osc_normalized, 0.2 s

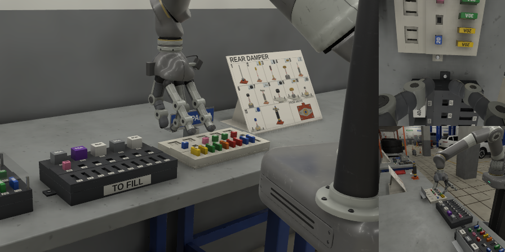R 612 169 970, -3 -1 -100, -95 -31 4, 19, tips 0 -23 176, 30 122 159, 0 20 178, -30 125 157. Camera -499 547 1317, 89 -35 -29, -35 -94 4

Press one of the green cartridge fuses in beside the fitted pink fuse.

[0.101, -0.273, -0.002, 0.000, 0.000, 0.000, 0.75, 0.000, 0.000, 0.000, 0.000, 0.000, 0.000, 0.000, 0.000, 0.000, 0.000, -0.007, 0.002]
